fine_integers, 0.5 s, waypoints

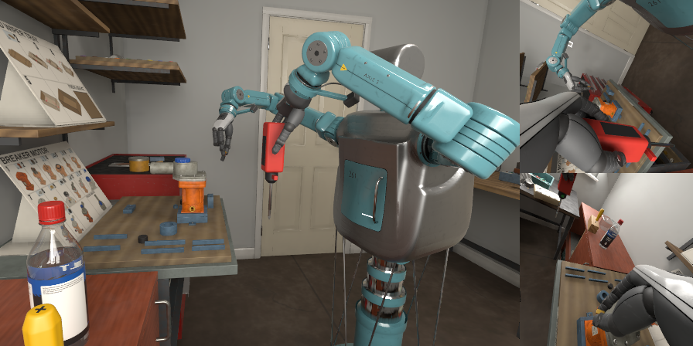R 511 -278 259, -6 7 -100, 75 67 0, 0, tips 15 37 124, 16 54 126, 7 44 66. L 504 146 324, 39 -11 -91, 21 98 -3, 36, tips 16 -20 124, 21 -72 125, 5 -71 126. Base. Camera 770 769 392, -35 -92 -19, -94 35 3
51116,-27758,25863,-12487,-27883,-600,0,1524,3676,12449,1616,5448,12590,651,4379,6628,50420,14602,32378,2727,27121,-1058,3630,1575,-2048,12425,2136,-7211,12541,467,-7145,12554,0,0,0

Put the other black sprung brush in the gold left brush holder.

54445,-21014,23769,-12407,-28329,-9670,0,1600,4309,12279,1712,4788,12380,648,4376,6612,50397,14600,32485,2724,27116,-1056,2112,1830,-4738,11629,2048,-5313,12033,462,-6451,12355,-24,56,-1
